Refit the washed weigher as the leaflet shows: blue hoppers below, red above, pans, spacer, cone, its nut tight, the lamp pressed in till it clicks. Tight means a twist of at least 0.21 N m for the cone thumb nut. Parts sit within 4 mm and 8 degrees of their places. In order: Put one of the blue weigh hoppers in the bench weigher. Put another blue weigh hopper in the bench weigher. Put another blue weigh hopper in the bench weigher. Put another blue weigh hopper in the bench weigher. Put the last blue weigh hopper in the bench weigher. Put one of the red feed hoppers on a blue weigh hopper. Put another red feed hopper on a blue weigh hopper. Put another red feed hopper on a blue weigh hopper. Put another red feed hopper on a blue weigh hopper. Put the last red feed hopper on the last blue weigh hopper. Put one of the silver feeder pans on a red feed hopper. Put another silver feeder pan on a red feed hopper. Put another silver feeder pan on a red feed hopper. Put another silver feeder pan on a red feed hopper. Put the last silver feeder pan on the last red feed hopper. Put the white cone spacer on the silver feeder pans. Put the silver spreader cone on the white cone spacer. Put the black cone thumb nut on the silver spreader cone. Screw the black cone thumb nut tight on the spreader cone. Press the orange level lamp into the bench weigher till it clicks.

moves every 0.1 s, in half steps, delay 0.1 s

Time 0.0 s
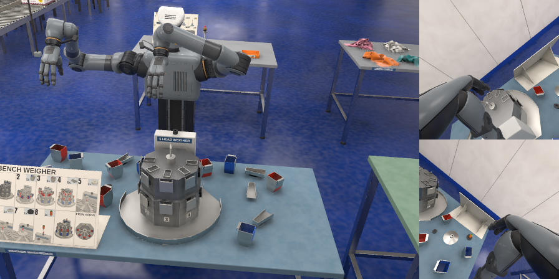C531 R337669650500600499495499400096t517487622i529606624m506607625r482607621e334683740 L450665617500600500505500600096t517513622i529394623m506393625r482393621e537643648

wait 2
Lr501511502
Lr504542495
Lr505564468
Lr504554450
Lr501527455
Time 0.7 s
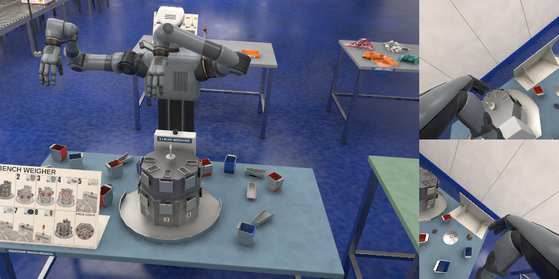C531 R337669650500600499495499400096t517487622i529606624m506607625r482607621e334683740 L450665617500600500505500600096t517513622i529394623m506393625r486434616e537643648

hold
Lr500501492
Lr500499495
hold
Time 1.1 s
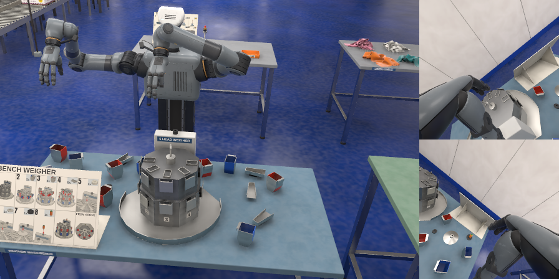C531 R337669650500600499495499400096t517487622i529606624m506607625r482607621e334683740 L450665617500600500505500600096t517513622i529394623m506393625r487461571e537643648

L496502504502502502500r500499497
L491506509505506506500
L485510514509508509500
L480514518514510515500e508510499
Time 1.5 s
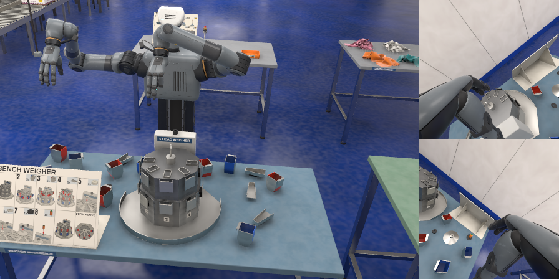C531 R337669650500600499495499400096t517487622i529606624m506607625r482607621e334683740 L449666618498600501507499600096t517513622i529394623m506393625r487460567e538644648

L472516525516514518500e512514499
L469514533520518522500e514522497
L464512540525518528500e514526497
L460506546528518533500e518530498
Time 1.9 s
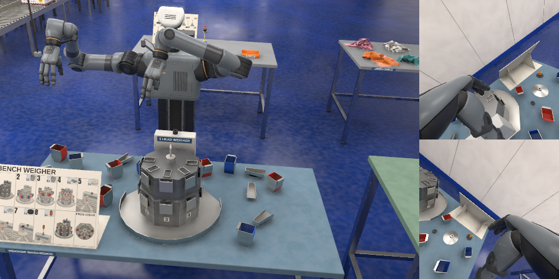C531 R337669650500600499495499400096t517487622i529606624m506607625r482607621e334683740 L442669624486598514518489598096t517513622i529394623m506393625r487460567e539647647

L457500553532520539500e520534498
L458488559537518545500e522540498
L460472558541516550500e524544500
L463456556544514556500e526544503
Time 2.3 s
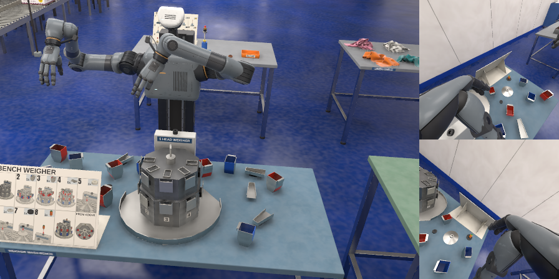C531 R337669650500600499495499400096t517487622i529606624m506607625r482607621e334683740 L433668636464585539536474590096t517513622i529394623m506393625r487460567e543654647

L469440549548508559500e529548505
L478422538555504563500e527554505
L488408519561498566500e531558509
L504396496565492570500e532556515
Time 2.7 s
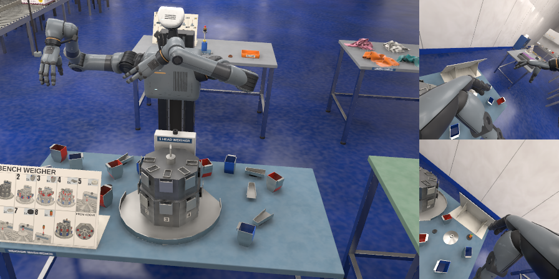C531 R337669650500600499495499400096t517487622i529606624m506607625r482607621e334683740 L425655648440546565555465576096t517513622i529394623m506393625r487460567e548664647

L521394466569484567500e532556515
L537398432573478567500e530556519
L554412400579470564500e533560525
L571434370586464560500e527562525
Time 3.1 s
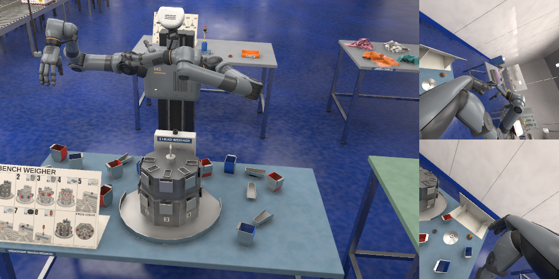C531 R337669650500600499495499400096t517487622i529606624m506607625r482607621e334683739 L428630641426477564567461563096t517513622i529394623m506393625r487460567e555675651

L585464349596462557500e527558529
L592498340610466555500e521558528
L589534344624478554500
L576564362637492559500
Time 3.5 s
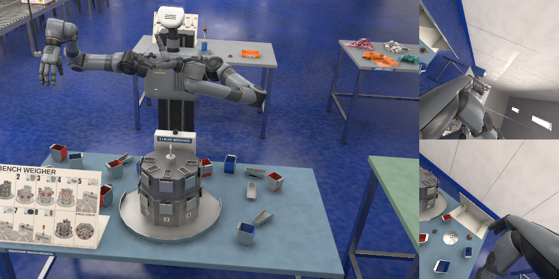C531 R338669650500600499495499400096t517487622i529606624m506607625r482607621e334683740 L446619609438422507570449549096t517513622i529394623m506393625r487460567e561686657

L559592386645502564500e489564515
L540618414649510565500e483564514
L522632439645512564500e479562512
L512626463632510555500e473556507
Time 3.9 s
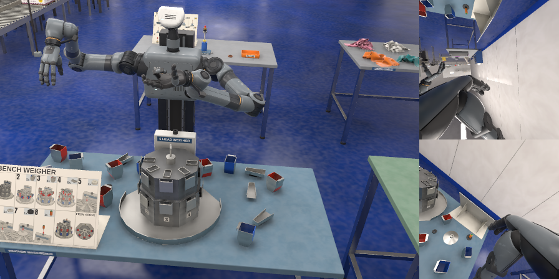C531 R337669649500600499495499400096t517487622i529606624m506607625r482607621e334683740 L460638581471440426592461496096t517513622i529394623m506393625r487460567e560699660

L508600477610510539500e464548500
L505570485587512523500e457538490
L501546494570518513500e450528483
L503538506557526508500e452524485
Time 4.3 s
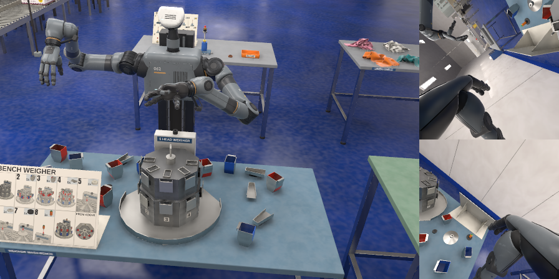C531 R337669650500600499495499400096t517487622i529606624m506607625r482607621e334683740 L462661574474501403597503474096t517513622i529394623m506393625r487460567e553710661

L516552520551532503500e470524499
L554604535556528492500e507528525
L599660544564516481500e552526559
L628688555568502473500e581518582
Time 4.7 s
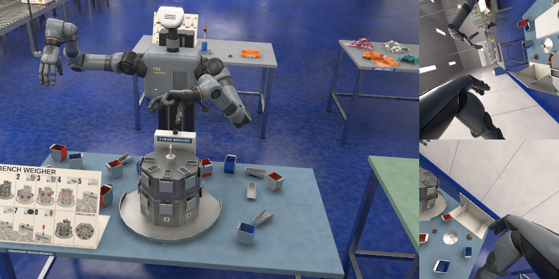C531 R337669650500600499495499400096t517487622i529606624m506607625r482607621e334683740 L466678579455544422589521460096t517513622i529394623m506393625r487460567e547716661

L634684569563496469500e588504590
L627666584561496468500e583490588
L616644597559496468500e573480583
L607622602557496470500e562472576
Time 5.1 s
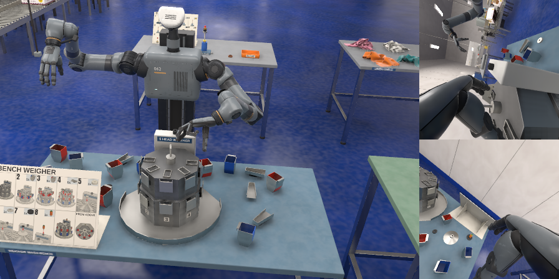C531 R338669649500600499495499400096t517487622i529606624m506607625r482607621e334683740 L494718594467581452593520470096t517513622i529394623m506393625r487460567e564718680

L500498502500500500500
hold
hold
hold
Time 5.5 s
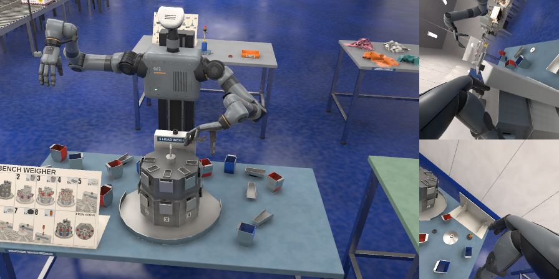C531 R337669649500600499495499400096t517487622i529606624m506607625r482607621e334683740 L499721597470586459595521476096t517513622i529394624m506393625r487460567e567717683

hold
L504502502t500499500m500501500
L514496495t500494502i499506501m500506500
L529488485t500489502i499511501m500512500
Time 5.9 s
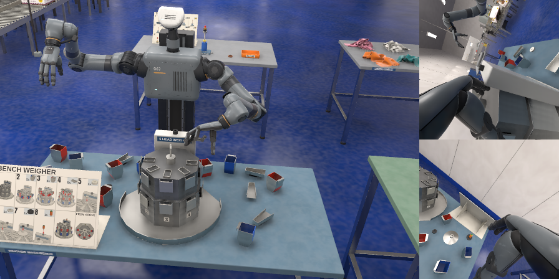C531 R337669649500600499495499400096t517487622i529606624m506607625r482607621e334683740 L499721597471586458595520476096t517513622i529394624m506393625r487460567e567717683

L550478481t500486502i499511501m500512500
L568472481t500489500i499510500m500512500
L579474488502500498500t500498499i500505500m500505500
R500498502 L580480500504500496500t500498499i500504500m500504500
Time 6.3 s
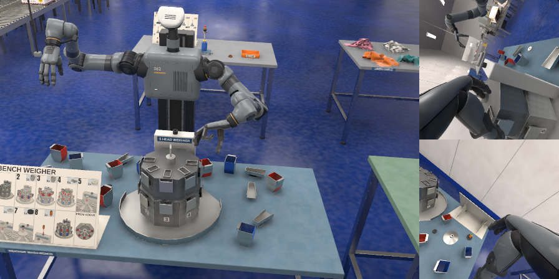C531 R337669649500600499495499400096t517487622i529606624m506607625r482607621e334683740 L509717593471586458595520475076t517499624i528406625m506406625r487460567e569714682

L570496515510500495500t500497500m500502500
L558514532513500493500t500489501i500505501m500506500r500499498
L541534552521502488500t500498500i500501500m500501500r500499500
L529548567527502485500r500500501
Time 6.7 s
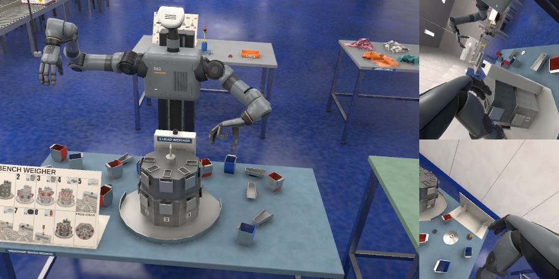C531 R337669650500600499495499400096t517487622i529606624m506607625r482607621e334683740 L525716597474589463595518476068t517495624i527411625m506411625r487460566e573710685

L520556574529500485500
R500500500 L514560577531500485500
L514560577533502485500
L515560573533502485500
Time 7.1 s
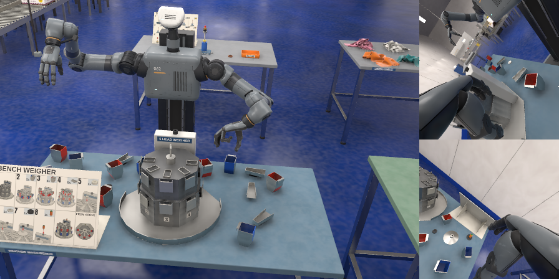C531 R337669650500600499495499400096t517487622i529606624m506607625r482607621e334683740 L530728613484597482597512478068t517495623i527411625m506411625r487460567e577710695

L517560573533502485500e515486533
L517560573533502485500
R500500500 L516564575533502485500
L515566573531502485500
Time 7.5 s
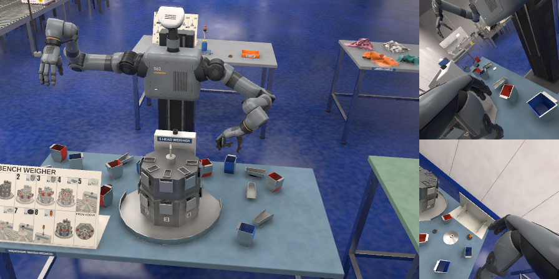C531 R337669650500600499495499400096t517487622i529606624m506607625r482607621e334683740 L534741630495600506598506479068t517495623i527411625m506411625r487460567e580708702

L513564571529502487500
L513560565525502487500
L510552557521500490500
L508538543514500495500
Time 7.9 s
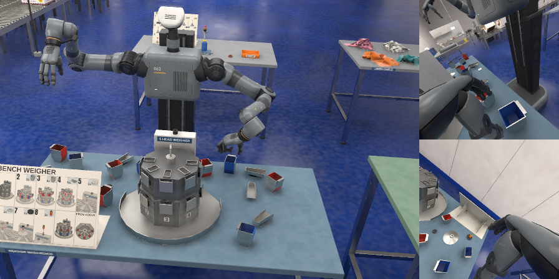C531 R337669650500600499495499400096t517487622i529606624m506607625r482607621e334683740 L538755646506596527598500478068t517495623i527411625m506411625r487460567e581708709

L504522524508500497500
hold
hold
hold
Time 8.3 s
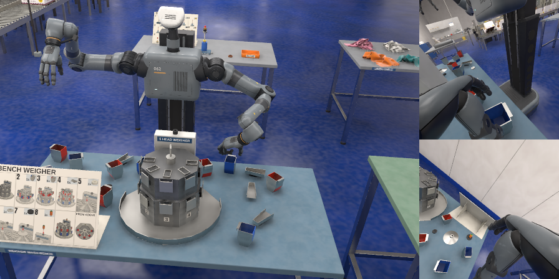C531 R337669650500600499495499400096t517487622i529606624m506607625r482607621e334683740 L539761652508594534598499479068t517495623i527411625m506411625r487460567e581708712

hold
hold
L500524504500498502500
L501550506500496502500
L501560506
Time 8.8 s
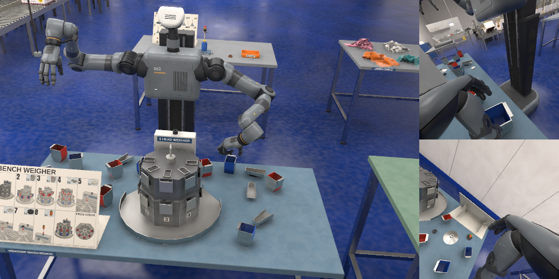C531 R337669650500600499495499400096t517487622i529606624m506607625r482607621e334683740 L539761652508594533598499479068t517496623i527411625m506411625r487460567e581708712

L500554500
L500538498
L500520500
L500508502500500500500
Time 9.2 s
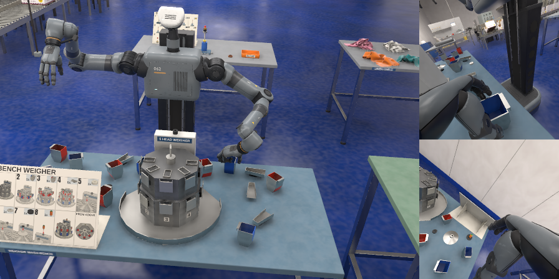C531 R337669650500600499495499400096t517487622i529606624m506607625r482607621e334683740 L539773653507594534598500480068t517496623i527411625m506411625r487460567e579712712

hold
hold
hold
Lt500494500i500505500m500506500
Lt500488500i499511500m500511500
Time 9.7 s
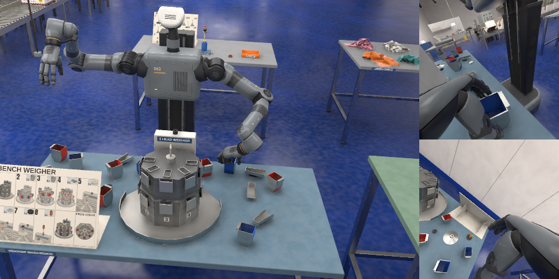C531 R337669650500600499495499400096t517487622i529606624m506607625r482607621e334683740 L539775653507594534598500480068t517495623i527411625m506411625r487460567e579713712

Lt500487500i499511500m500512500
Lt500489500i499511500m500512500
Lt500501500i500500499m500500499
Lt500494500i500502500m500502499r500500498
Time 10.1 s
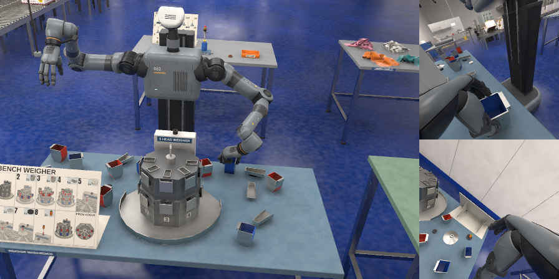C531 R337669650500600499495499400096t517487622i529606624m506607625r482607621e334683740 L539774653507594534598500480048t517486624i526422625m506422625r487460567e579713712

Lt501485498i500505499m500505498r500500497
Lt501480497i499508499m500508498
L500492500i499508499r500500497
L500476500t501480497i499511499m500511498r500500497
L499456492500492500500r500500497
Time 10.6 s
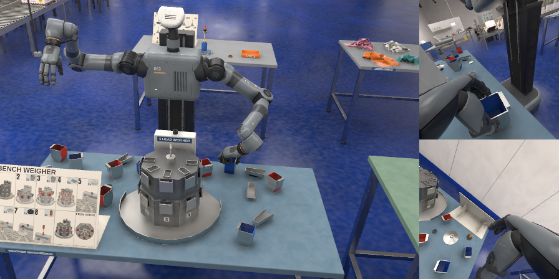C531 R337669650500600499495499400096t517487622i529606624m506607625r482607621e334683740 L539774653507594534598500480047t517484624i526421625m506421624r487460564e579713712

L498436478500476500500r500500497
L498430464500466500500r500500497
L499438454500462500500
L497450446500462502500t503480497r500499497
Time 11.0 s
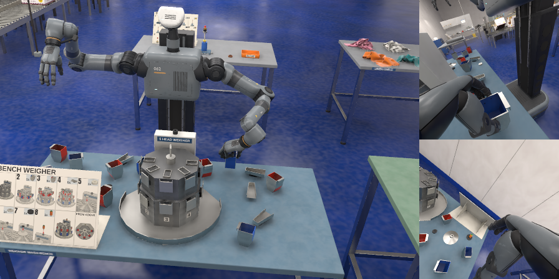C531 R337669650500600499495499400096t517487622i529606624m506607625r482607621e334683740 L539764650503594534600500492047t516485624i526422625m506422624r487460561e581709713

L496458442500462502500
L496464440500460500500
L496466442500460500500
L494470442500462500500t502479496r500499499
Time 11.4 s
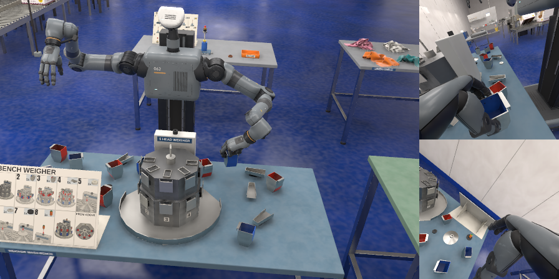C531 R337669650500600499495499400096t517487622i529606624m506607625r482607621e334683740 L537753636492594534597500524047t517485624i526422625m506422624r487459557e581709710

L492476444500462500500
L490480443498462500500
L488486441498460500500
L484492443500460500500
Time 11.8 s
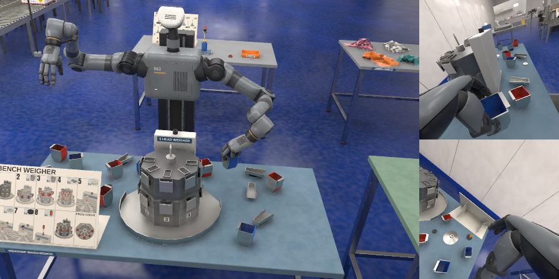C531 R337669650500600499495499400096t517487622i529606624m506607625r482607621e334683740 L536747624482594530586500551047t517485624i526422625m506422624r487458557e580709706

L482496444498462500500
L480498444498462500500
L480500442498460500500
L480504442498460500500
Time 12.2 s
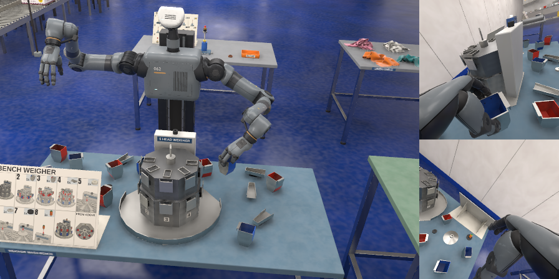C531 R337669650500600499495499400096t517487622i529606624m506607625r482607621e334683740 L532746611474594524568500574047t517485624i526422625m506422624r487458556e579711703

L478504440498460500500
L478506440498460500500
L478506438498460500500
L475506436498460500500
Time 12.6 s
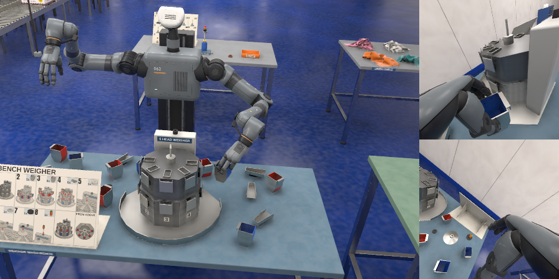C531 R337669650500600499495499400096t517487622i529606624m506607625r482607621e334683740 L527747597468594515543500590047t517485624i526422625m506422624r487458556e576713698

L473506432500462500500
L473508432500464500500
L475508436498466500500
L481508454498476498500
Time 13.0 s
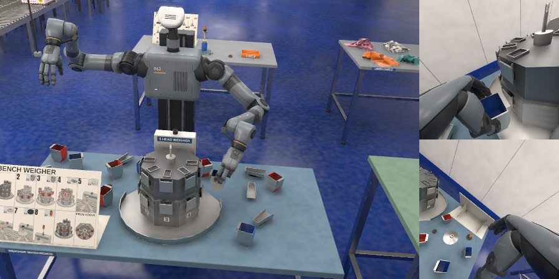C531 R337669650500600499495499400096t517487622i529606624m506607625r482607621e334683740 L521749583465593506516499599046t517485624i526422625m506422624r487458556e570717689

L492504479498488498500
hold
hold
hold
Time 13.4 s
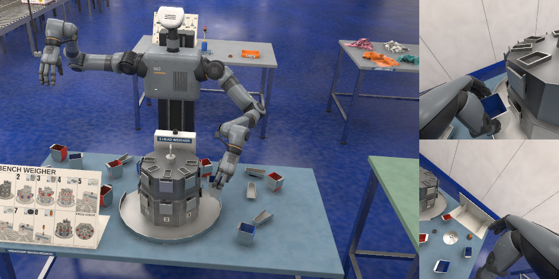C531 R337669649500600499495499400096t517487622i529606624m506607625r482607621e334683740 L518750576465594502505500600046t517485624i526422625m506422624r487458556e567719685

L480510500
L464522500502500500500
L470524501
L486520501
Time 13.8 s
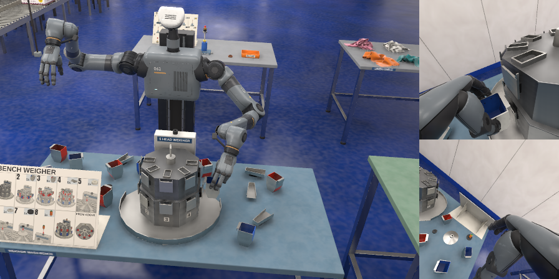C531 R338669650500600499495499400096t517487622i529606624m506607625r482607621e334683740 L516751577465594502505500600046t517485624i526422625m506422624r487458556e565721684

L496520502
L500522502
L500522500
L500518500
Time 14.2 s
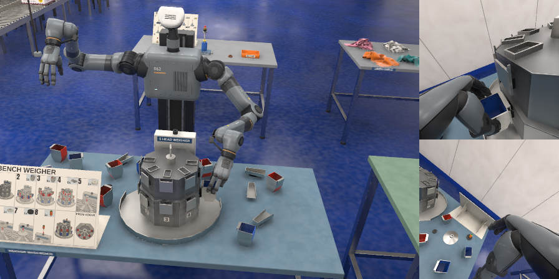C531 R337669650500600499495499400096t517487622i529606624m506607625r482607621e334683740 L513756577465594502505500600047t517485624i526422625m506422624r487458556e563722685

L502510500
hold
hold
hold
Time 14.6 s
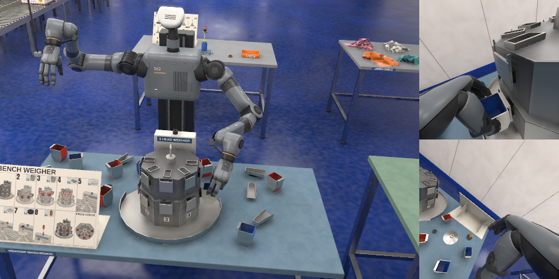C531 R337669650500600499495499400096t517487622i529606624m506607625r482607621e334683740 L513760577465594502505500600047t517485624i526422625m506422624r487458556e563723685

hold
Rr501492501
Rr503463497
Rr505437472
Rr504445451
Rr502470454
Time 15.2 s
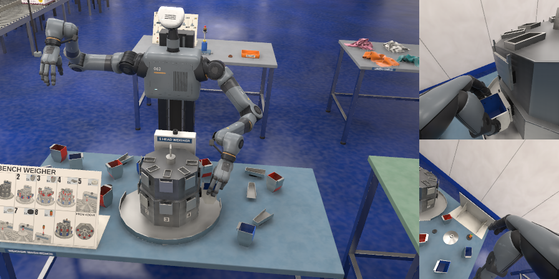C531 R337669650500600499495499400096t517487622i529606624m506607625r485570617e334683740 L513760577465594502505500600047t517485624i526422625m506422624r487458556e563723685

Rr500493473
hold
Rr500500494
R502512500t500505502i499495501m500494500 Lt501490498i500505499m500505499
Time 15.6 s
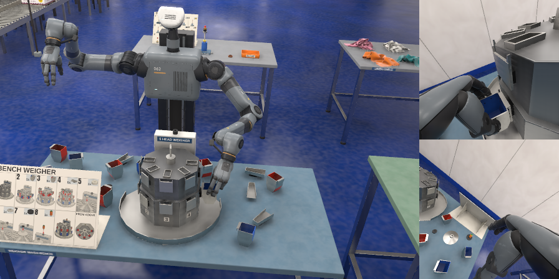C531 R337669650500600499495499400096t517487622i529606624m506607625r487540571e334683740 L513760577465594502505500600047t517485624i526422625m506422624r487458556e563723685

R502532498t500511502i499489501m500489500 Lt501500500i500501500m500501500
R502560498500496496500t500511502i499489501m500488500 L500494500t500501500i500499500m500499500
R504584498499492492500t500510500i499489500m500488500 L500488500t500501500i500498500m500498500
R502600496501490490500t500503500i500495500m500495500 L502476502t500501500i500497500m500497500
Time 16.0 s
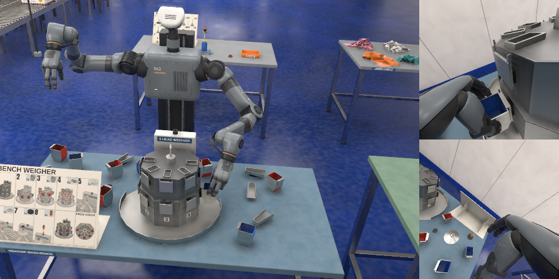C531 R338676649501600499496499400084t517496624i528596625m506597625r487540567e335687742 L513759577465594502505500600049t517487624i526421625m506421625r487458556e563723685

R504604496501488488500t500503500i500496500m500495500e521544532 L506464501t500502500i500497500m500497500
R506606495501486486500i500499500m500499500e523544532 L509446507500502498500t500508500i501492500m500492500r500501504
R507606493501484486500t500510501i500496501m500495500r500500499e521538524 L512428519499508494500t500509500i501492500m500492500r500501505
R510608495500484484500t500501500i500499500m500499500r500501500 L511414529499514490500t500507500r500500506
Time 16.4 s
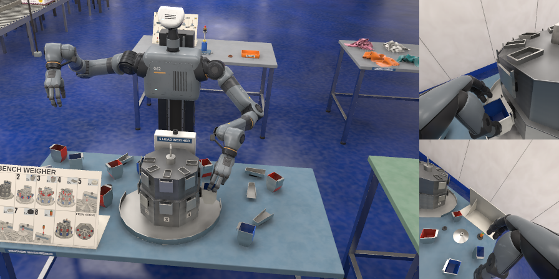C531 R339698648510600500505500400073t517501624i528590625m506591625r487540567e340697748 L514751577465594502506500600056t517490624i527417625m506417625r487458557e565720685

R510606497500486484500t500503500i500498500m500498500r500501500 L511408533499520488500t500503500r500501506
R510606497503486486500t500513499i500493499m500493499r500500498 L512404535499522486500r500501505
R508606497503486486500t500499500i500501500m500499500r500499500 L512404537498524484500
R508606499503486486500t500497499m500502500 L510406539498526484500r500500502
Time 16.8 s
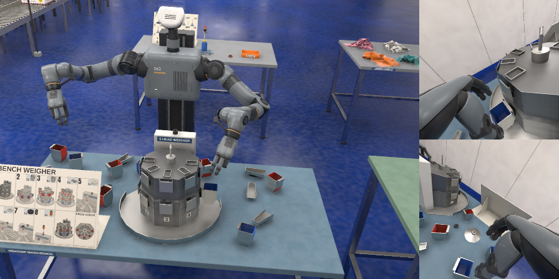C531 R341721647521598503516500401064t517507624i527587625m506587624r487541566e344705751 L517732584474596504518501598069t517496624i527411625m506411625r487460565e572712685

R508606499503486488500r500500501 L508408543498526484500
R508606499503486488500m500503500 L507408550496526482500
R506604499503488490500t500499500e507522487 L507412554494524484500
R506592499501492492500e507518487 L509412553494524484500
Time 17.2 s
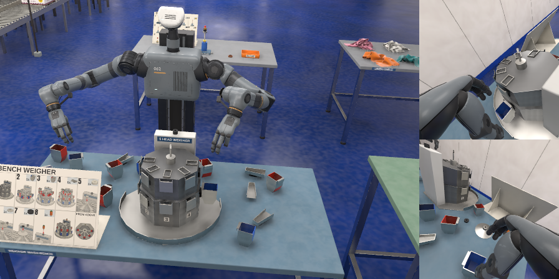C531 R343745647530595508527500404068t517504623i527589625m506589624r487540566e346711750 L520712593487599505536500593069t517496624i527411625m506411625r487460567e577702685

R506576499500496496500 L511410551495524486500
R506550499 L513412551495520488500
L513416553497516490500
R500502502 L511434553499510494500
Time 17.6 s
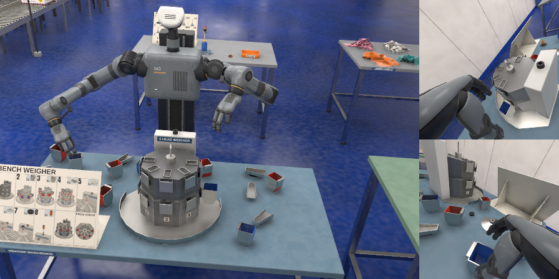C531 R344761646534593511531500405069t517504624i527589625m506589624r487540566e348715747 L523693604497600501551501586069t517496624i527411625m506411625r487460567e581694686

L509454551500504498500
R500500500 L506476540
L504490518
hold
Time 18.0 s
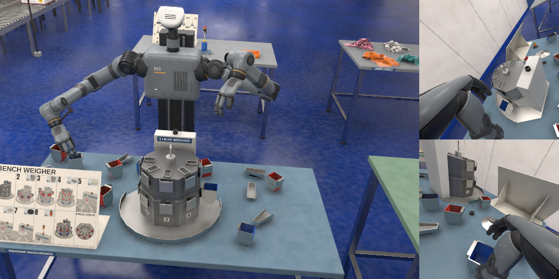C531 R344762647534594510530499405069t517504624i527589625m506589624r487540566e348715748 L525683615500600499554501584069t517496624i527411625m506411625r487460567e582691689

hold
hold
hold
hold
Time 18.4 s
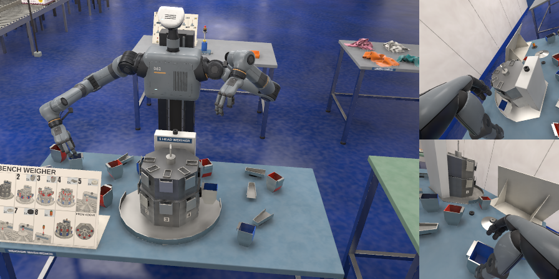C531 R344762646534594510530500405069t517504624i527589625m506589624r487540566e348715748 L525682615500600500554500584069t517496624i527411625m506411625r487460567e582691689

hold
hold
R498514500502500500500
R498530498
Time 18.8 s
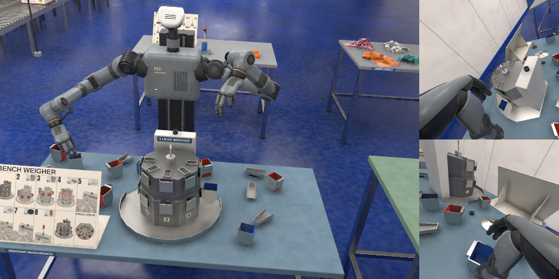C531 R344762646534594510530500405069t517504624i527589625m506589624r487540566e348715748 L525682615500600500554500584069t517496624i527411625m506411625r487460567e582691689

R500544498
R502550498
R502536500
R500520500
